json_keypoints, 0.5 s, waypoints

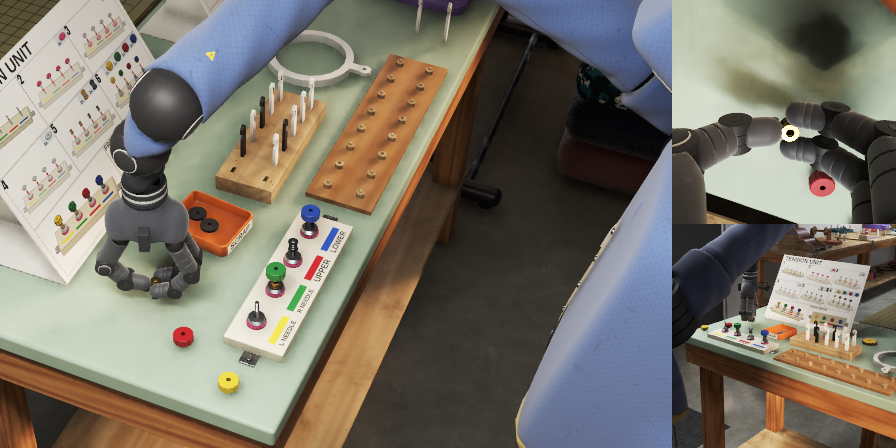R 690 281 887, 0 0 -100, -80 -60 0, 0, tips 0 -13 158, 15 11 160, -15 8 159. Base. Camera -86 1071 2071, 37 -62 -69, -82 -56 6
{"arm": {"points": [689.4, 281.6, 1007.1, 697.6, 287.3, 887.1, 681.5, 275.4, 887.1], "thumb": [0.0, -12.6, 157.7], "index": [15.2, 10.6, 159.9], "middle": [-15.2, 7.6, 159.4]}, "base": [0.0, 0.0, 0.000]}

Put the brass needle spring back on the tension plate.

{"arm": {"points": [677.5, 280.8, 1052.2, 685.6, 285.8, 932.2, 669.4, 274.0, 932.3], "thumb": [0.0, -10.4, 156.5], "index": [15.2, 8.0, 158.0], "middle": [-15.2, 6.7, 158.9]}, "base": [0.0, 0.1, 0.000]}
